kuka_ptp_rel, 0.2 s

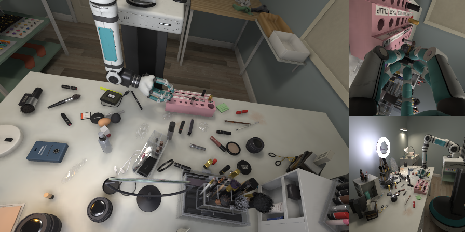R joints 8 61 118 83 74 -142, 433 194 113, 1 96 -27, 61 21 76, 26, tips 0 -21 147, 19 -6 147, 12 17 147, -12 17 147, -20 -6 146. Torso joints 720. Base. Camera 973 160 661, -60 9 -80, -4 99 14

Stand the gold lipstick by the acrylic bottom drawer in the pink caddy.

GRIP(26.1)
